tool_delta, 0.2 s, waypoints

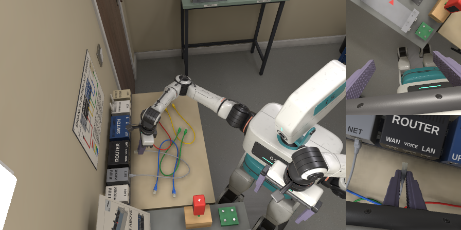R -198 1112 647, -30 95 -6, -19 0 98, 12. L 286 816 283, 0 100 0, -73 0 69, 128. Base. Camera 2075, -3 79 61, 100 4 0

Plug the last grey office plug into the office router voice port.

R503501509500502500488 L500500500 B500500500
